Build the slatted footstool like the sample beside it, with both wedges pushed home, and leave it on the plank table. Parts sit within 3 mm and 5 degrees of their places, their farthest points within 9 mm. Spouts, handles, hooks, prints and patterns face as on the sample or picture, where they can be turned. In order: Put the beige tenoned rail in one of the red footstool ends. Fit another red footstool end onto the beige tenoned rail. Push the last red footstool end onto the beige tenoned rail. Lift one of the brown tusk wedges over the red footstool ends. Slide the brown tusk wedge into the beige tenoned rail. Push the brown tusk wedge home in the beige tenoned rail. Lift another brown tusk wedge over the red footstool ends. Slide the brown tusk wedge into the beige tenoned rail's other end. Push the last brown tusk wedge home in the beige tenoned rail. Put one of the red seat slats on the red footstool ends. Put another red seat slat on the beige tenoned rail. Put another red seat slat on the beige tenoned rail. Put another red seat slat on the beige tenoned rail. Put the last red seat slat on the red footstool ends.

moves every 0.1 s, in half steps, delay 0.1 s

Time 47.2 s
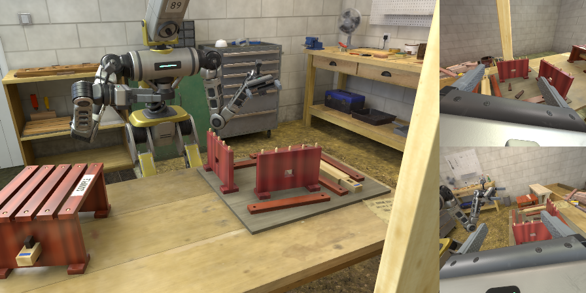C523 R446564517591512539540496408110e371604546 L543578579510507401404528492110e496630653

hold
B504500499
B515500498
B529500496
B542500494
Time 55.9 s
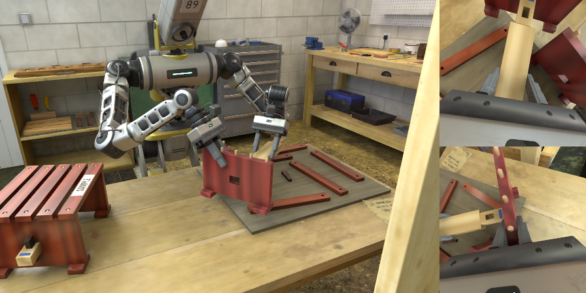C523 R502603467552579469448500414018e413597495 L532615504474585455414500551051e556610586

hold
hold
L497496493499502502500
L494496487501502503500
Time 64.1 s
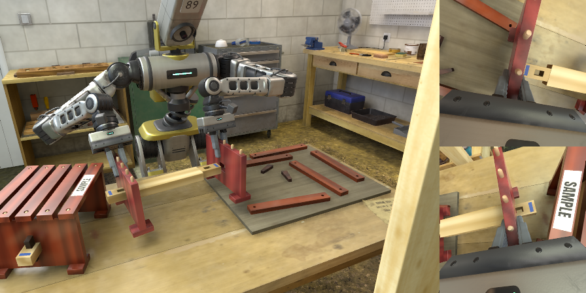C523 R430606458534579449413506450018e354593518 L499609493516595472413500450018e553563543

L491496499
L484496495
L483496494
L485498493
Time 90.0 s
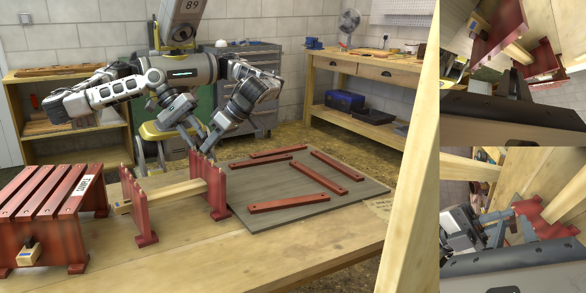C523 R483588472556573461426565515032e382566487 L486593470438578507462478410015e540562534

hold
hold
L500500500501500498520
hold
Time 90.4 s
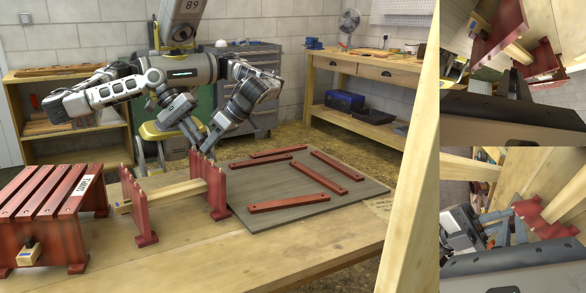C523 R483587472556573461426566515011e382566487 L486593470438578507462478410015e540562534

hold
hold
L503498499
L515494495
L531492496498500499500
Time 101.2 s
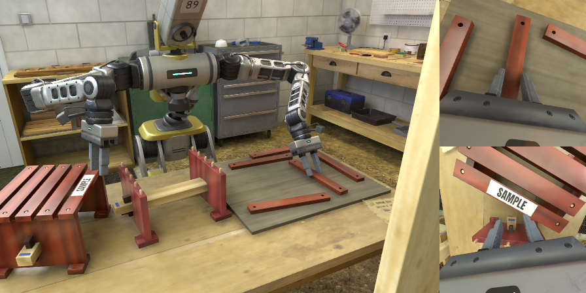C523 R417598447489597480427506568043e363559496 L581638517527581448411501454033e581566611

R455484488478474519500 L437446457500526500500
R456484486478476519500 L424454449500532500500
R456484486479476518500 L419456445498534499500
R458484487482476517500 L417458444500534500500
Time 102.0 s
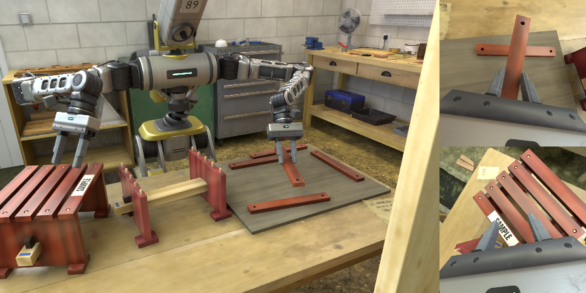C523 R399591442479583448408501538060e349557508 L550617496502581441400500498033e581564593

L418458447500534500500
L416458449500536500500
L418458447499536502500
L418460447499534502500e471482427
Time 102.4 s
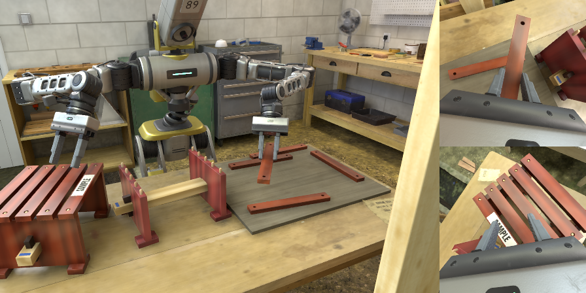C523 R398591442479582447407500537060e349557508 L532608485486581443403500525033e578563577

L416462449500534500500
L415466448498534499500
L413472447498534499500
L413476447499534502500
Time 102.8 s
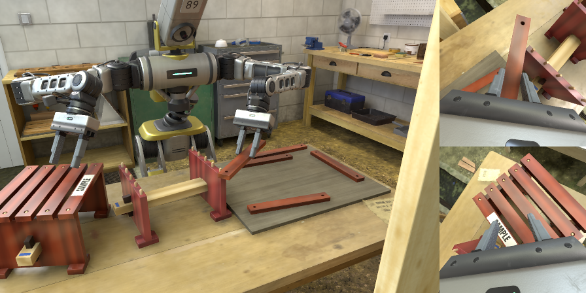C523 R398591442479582447407500537060e349557508 L513600473471581449413500549033e570560560

L413480447499534502500
L414488445500534500500
L411496446500534500500
R500500500 L413502447498534499500
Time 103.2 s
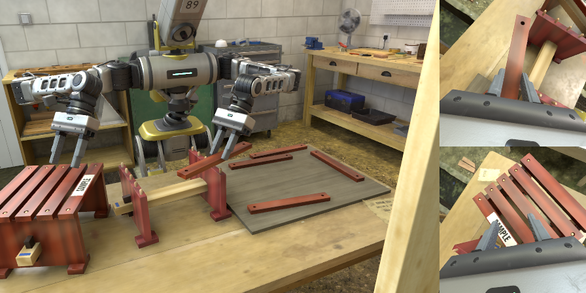C523 R398591442479582447407500537060e349557508 L494596461459581459429500570033e555559544

L424508451498530499500
L436512459499524502500
L458520473499516502500
L478522486498508499500
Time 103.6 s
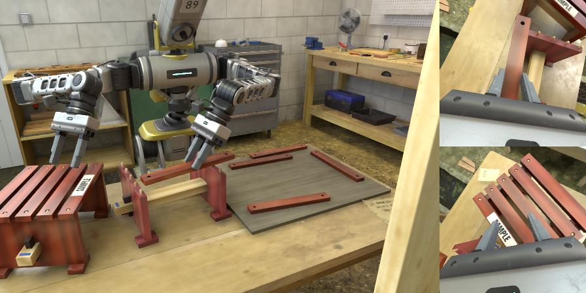C523 R398591442479582447407500537060e349557508 L476597451450581470447499585033e535560532

L494514494
hold
hold
hold
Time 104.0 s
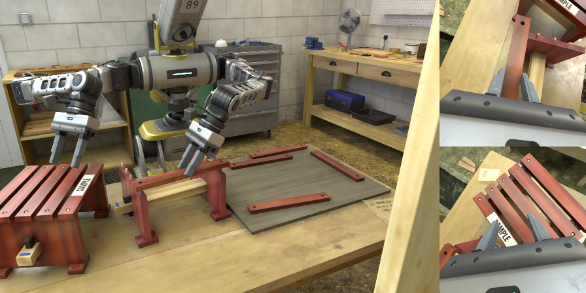C523 R399591442479582447407500537060e349557508 L474600449449581471450500587033e530562531

L499506502499500502500
L496512502
L497516501
L500516500
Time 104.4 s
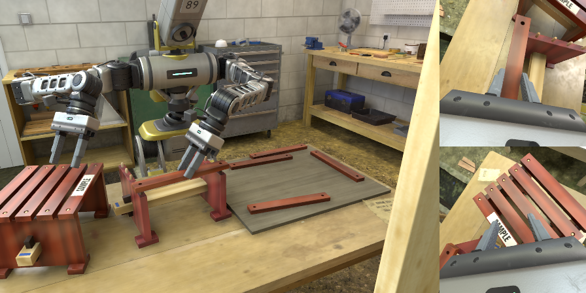C523 R399591442479582447407500537060e349557508 L473602449449581471450500587033e531563531

L500516500
L502518501
L500520500
L500518500
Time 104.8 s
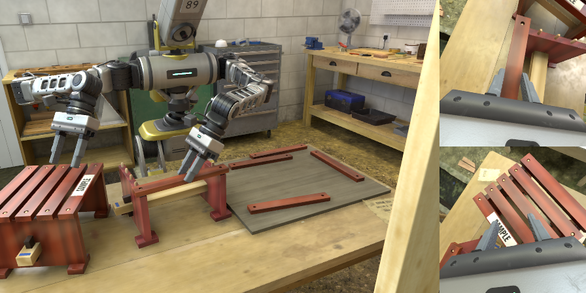C523 R398591442479582447407500537060e349557508 L473605449448580470450500587033e531564531

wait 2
L500506500
L500502500500500500514
hold
L500500500
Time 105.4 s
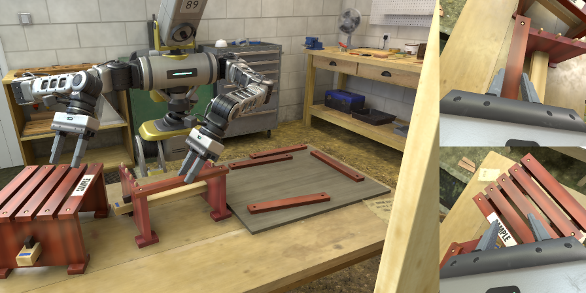C523 R398591442479582447407500537060e349557508 L473605449448580470450500587035e531565531

hold
L500496500
L505486503
L513474509500498500500
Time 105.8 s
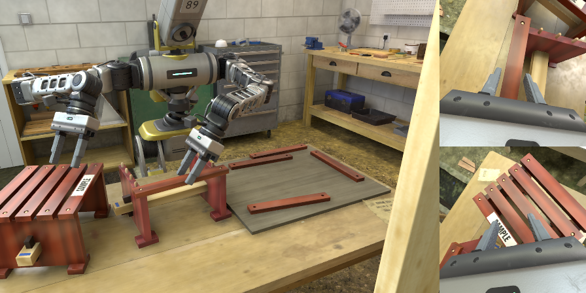C523 R398591442479582447407500537060e349557508 L473605449448580470450500587047e531565531

L536466521500492500500
L558468535502486501500
L578482545503480499500
L588498552501476498500
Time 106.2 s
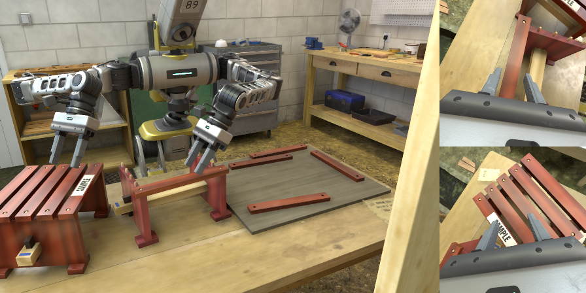C523 R398591442479582447407500537060e349557508 L481599454450580468445500584047e541562535

L591506554500472500500
L590508556502472501500
L590506556503472499500
L591508554503472499500
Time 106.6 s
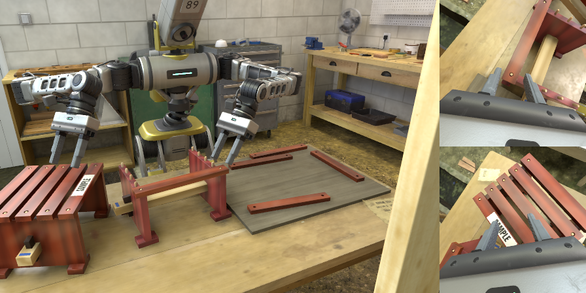C523 R399591442479582447407500537060e349557508 L501599465458581458429500571047e561562550

L591508554503474499500
L590508556503474499500
L590508556503472499500e542492582
L590512556503472499500e538492586
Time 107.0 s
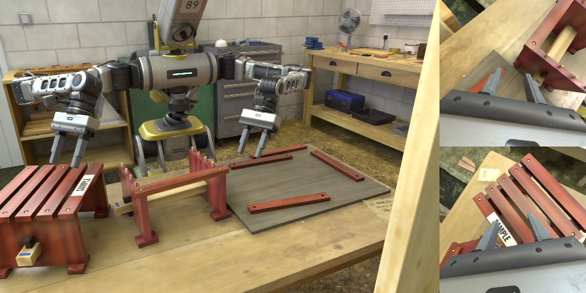C523 R398591442479582447407500537060e349557508 L521601477468581452416499554047e573562567

L591514554501472498500e530494583
L591516554500472500500
L591518554502474501500
L590520556503474499500
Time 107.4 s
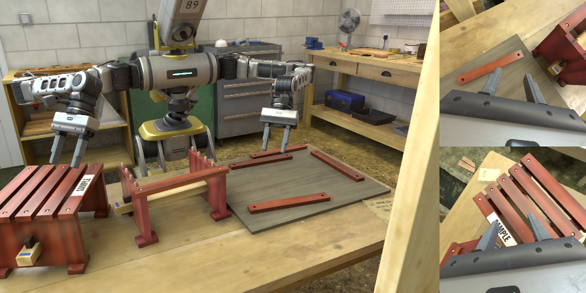C523 R398591442479582447407500537060e349557508 L541603490479582446406499535047e580561586

L589522554503472499500
L589524554503472499500
L591526554501472498500
L591528554501472498500
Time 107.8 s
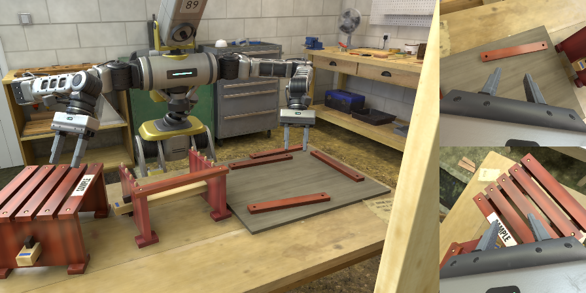C523 R398591442479582447407500537060e349557508 L561608502491583445401499515047e582561603

L589530554501472498500
L589530554500472500500
L590530556502472501500
L589530557503472499500
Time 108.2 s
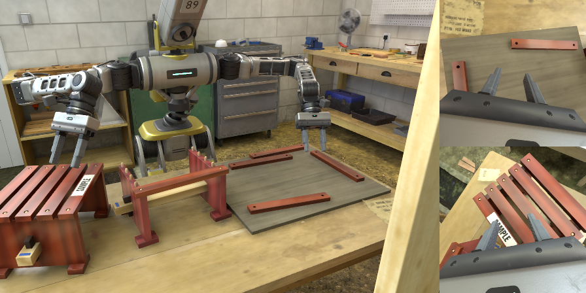C523 R398591442479582447407500537060e349557508 L581615514503583444400499493047e580560616

L588528556501472498500
L586530555501472498500
L579534551503476499500
L568536542502480501500
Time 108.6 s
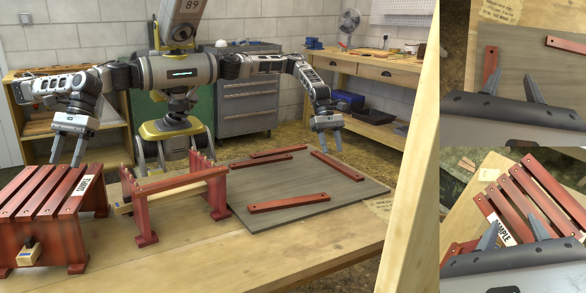C523 R398591442479582447407500537060e349557508 L600621526515583447404500472047e578558624

L543534525500486500500
L520530513
L505518503501498498500
L500506500
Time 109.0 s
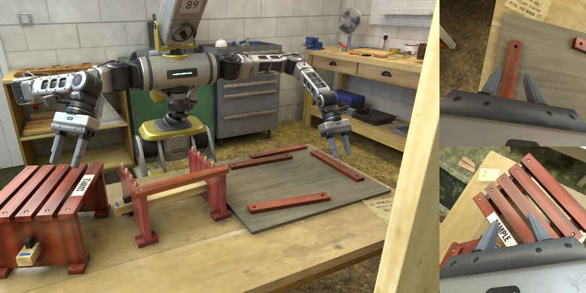C523 R398591442479582447407500537060e349557508 L610629533520584449407500462047e578558625

hold
hold
hold
L500512500
L498526499
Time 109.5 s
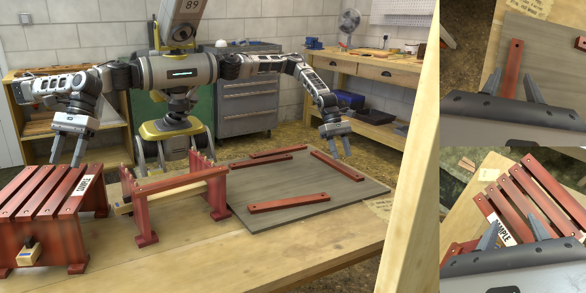C523 R398591442479582447407500537060e349557508 L610629533521584450408500462047e578558625

L498536499499500502500
L500538500
L500536500
L498530499
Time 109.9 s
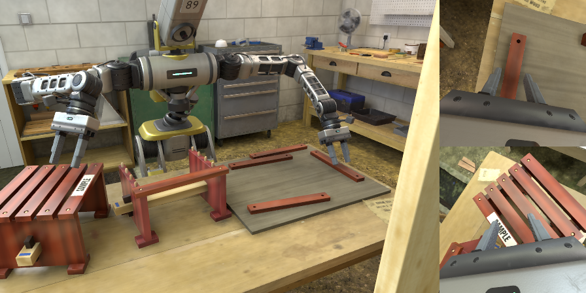C523 R399591442479582447407500537060e349557508 L610636533520584449408499462047e579560623

L500516500
L502504501
hold
L500500500500500500460
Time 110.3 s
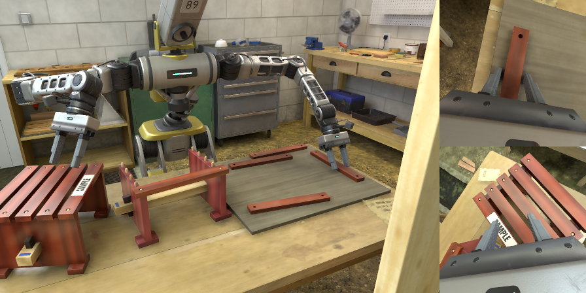C523 R399591442479582447407500537060e349557508 L610640533520584449408499462047e579561622

L500500500500500500460
L500500500500500500465
hold
L498492499
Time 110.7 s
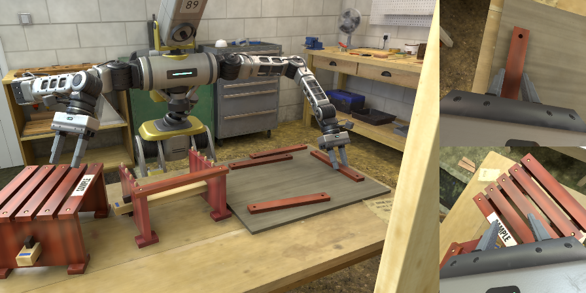C523 R398591442479582447407500537060e349557508 L610640533520584449408499462033e579561622

L497476498
L485458490500504500500
L464444479500510500500
L438442467500518500500
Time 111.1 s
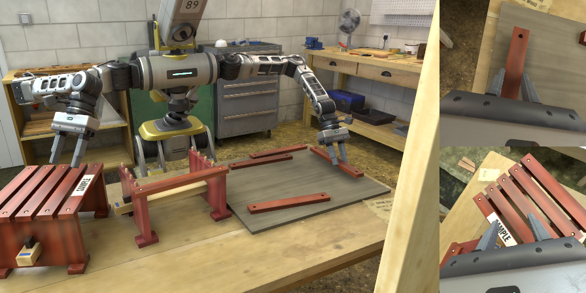C523 R399591442479582447407500537060e349557508 L608634531519584449407499464033e579560623

L423444458500524500500
L413450454500526500500
L410452452500526500500
L410452452500526500500e511498469
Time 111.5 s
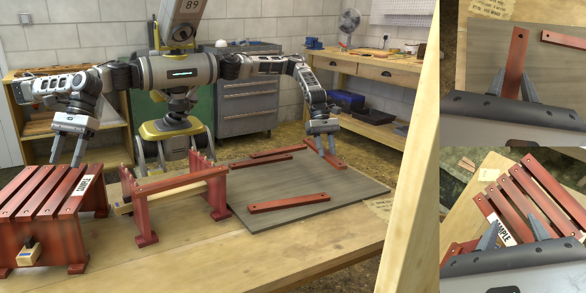C523 R399591442479582447407500537060e349557508 L590622522510584446402500481033e579559622

L412450453500526500500e509496463
L412452453499526502500e509498456
L412456453499526502500
L410456452500526500500
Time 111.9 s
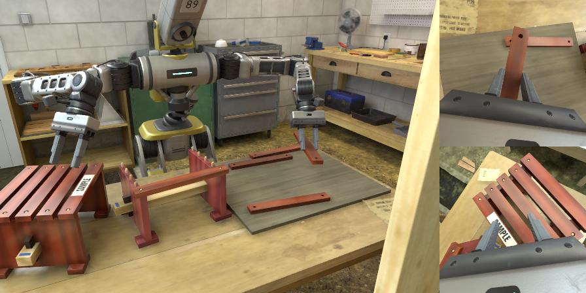C523 R399591442479582447407500537060e349557508 L571612511499584445400500500033e581559614

L407460452500526500500
L405464451500526500500
L405470451500526500500
L405474451500526500500e494494420
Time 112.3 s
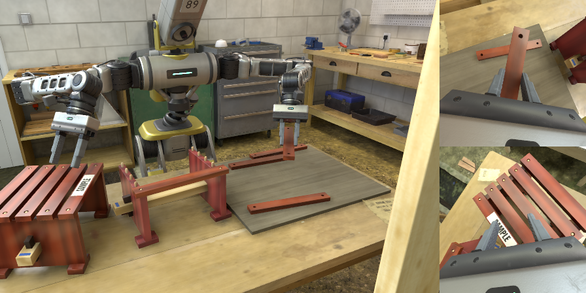C523 R399591442479582447407500537060e349557508 L550603501489584447402500520033e582560600

L404480450499526502500
L404484450499526502500
L402490449500526500500
L402492449500526500500
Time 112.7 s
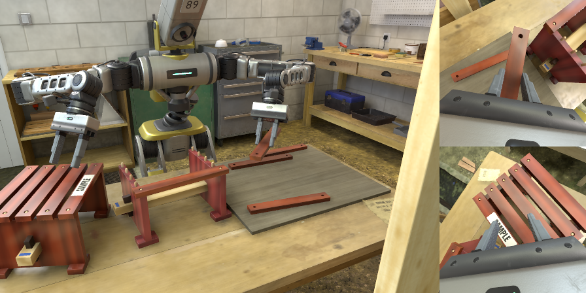C523 R399591442479582447407500537060e349557508 L529599490478584450408500539033e579559581

L404494450500526500500
L404494450497526501500
L404496450497526501500e449494420
L403496452500526500500
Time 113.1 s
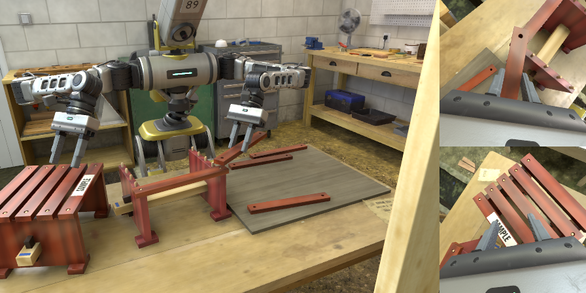C523 R399591442479582447407500537060e349557508 L507598479468583455418500557033e571560562

L404494450500526500500
L403494452500526500500
L404496453499526502500
L407496452497524501500
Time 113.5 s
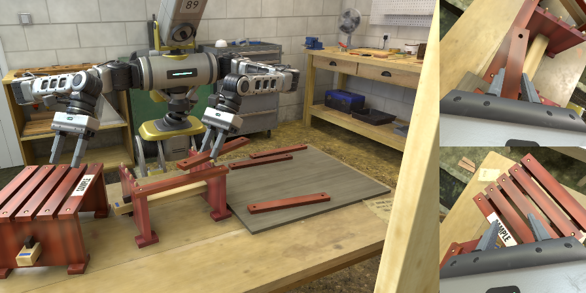C523 R399591442479582447407500537060e349557508 L486597468460584463431499573033e556559545

L412498455498522499500
L418500457500522500500
L425504461499520502500
L441510469499514502500
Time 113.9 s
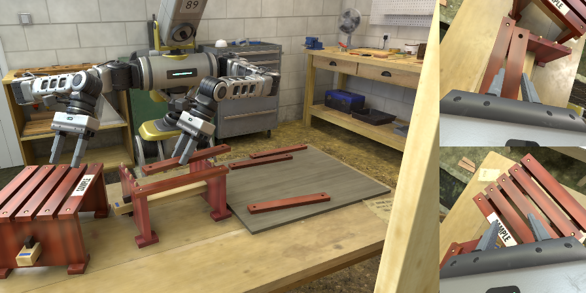C523 R398591442479582447407500537060e349557508 L467597458454584470445499584033e537559533

L462514481498508499500
L482514491498504499500
L495508497500502500500
hold
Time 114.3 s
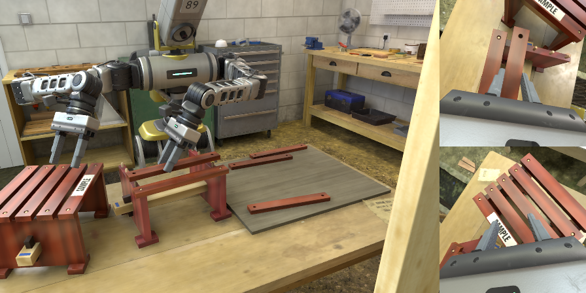C523 R399591442479582447407500537060e349557508 L459600454452584473450500587033e526560529

hold
L502506501
L502514501
L502518501
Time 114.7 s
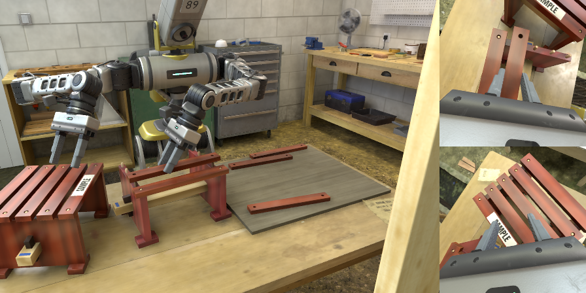C523 R398591442479582447407500537060e349557508 L459601454452584473450500587033e526561529

L502518501
L500518500
L500518500
L500520500
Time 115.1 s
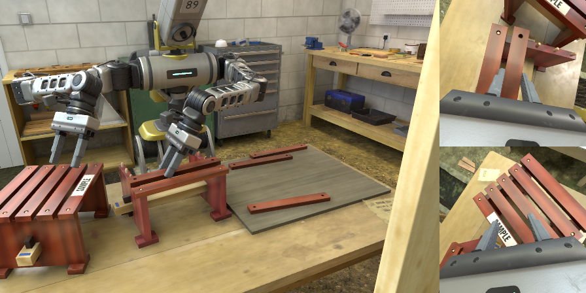C523 R398591442479582447407500537060e349557508 L460604455452584473450500587033e526563529

L500518500
hold
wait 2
L500504500
L500500500502500501510
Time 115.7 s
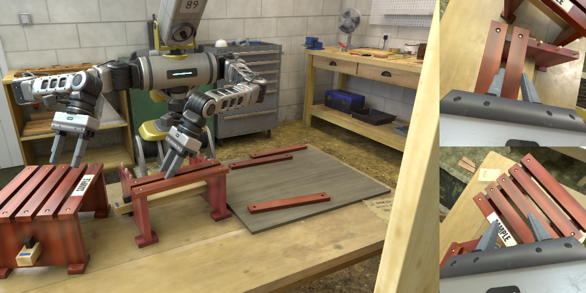C523 R398591442479582447407500537060e349557508 L460606455452583473450500587033e526564529

L500498500502500501504
L502498501
L510494506
L522490514
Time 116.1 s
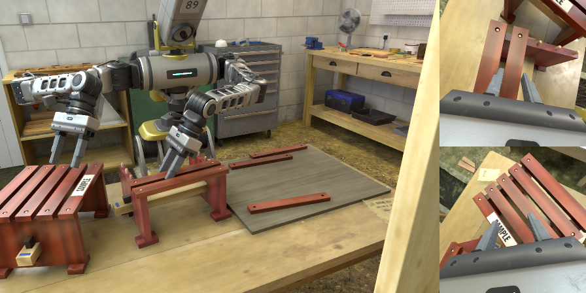C523 R398591442479582447407500537060e349557508 L460606455452583473450499587037e526564530

L533482519
L538478522
L534474517
L530472512501502498510
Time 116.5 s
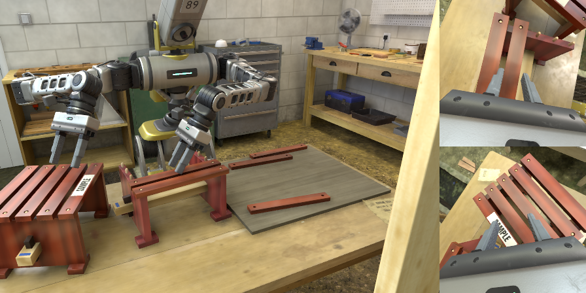C523 R399591442479582447407500537060e349557508 L467602459452583473450499587037e534563532

L551472514501504498500
L577478516501506498500
L599488516502508497500
L605500518502510494500
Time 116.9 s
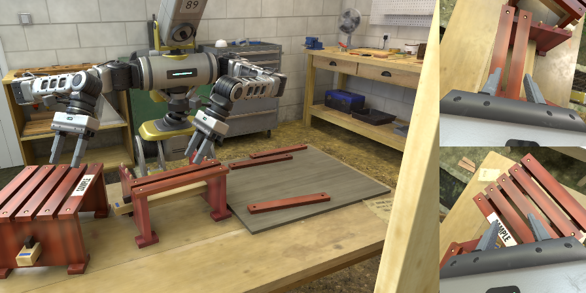C523 R399591442479582447407500537060e349557508 L481597462452584475453499588047e543561536

L608510517502510494500
L608522517502510497500
L603534516502510497500
L602542515502510494500
